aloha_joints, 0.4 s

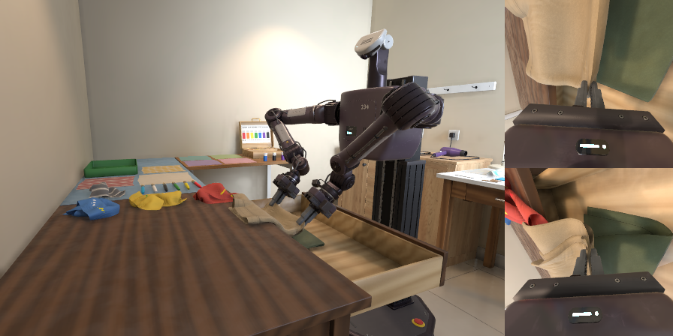R joints 87 53 -131 129 -12 -60 34, 434 -138 98, 68 10 -72, -73 0 -69, 7. L joints 94 32 -133 125 -30 -60 66, 438 84 97, 68 -13 -72, -73 0 -69, 6. Torso joints 615. Base. Camera 957 872 451, -38 -91 -17, -92 39 0
[1.644, 0.563, -2.325, 2.187, -0.526, -1.053, 1.160, 0.06, 1.510, 0.917, -2.282, 2.258, -0.201, -1.055, 0.600, 0.07, 0.615, 0.000, 0.000, 0.000]

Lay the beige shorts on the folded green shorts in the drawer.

[1.637, 0.474, -2.459, 2.163, -0.338, -1.113, 1.112, 0.04, 1.420, 0.888, -2.398, 2.225, 0.214, -1.085, 0.292, 0.06, 0.617, 0.000, 0.000, 0.000]
